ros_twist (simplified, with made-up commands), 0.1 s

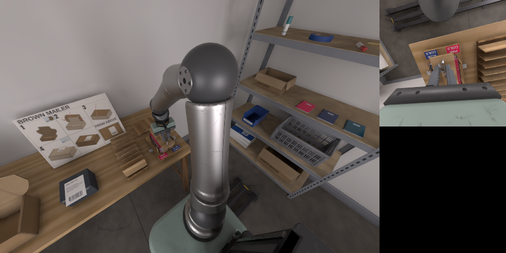R 425 -59 938, -1 0 -100, 14 99 0, 16. Base. Camera -3 102 1491, 55 -42 -72, -60 -80 0

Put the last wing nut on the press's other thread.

twist: {linear: {x: 0.006, y: -0.001, z: -0.051}, angular: {x: 0.11, y: 0.58, z: 0.00}}
gripper: {position: 0.000}
cmd_vel: {linear: {x: 0.000, y: 0.000}, angular: {z: 0.00}}
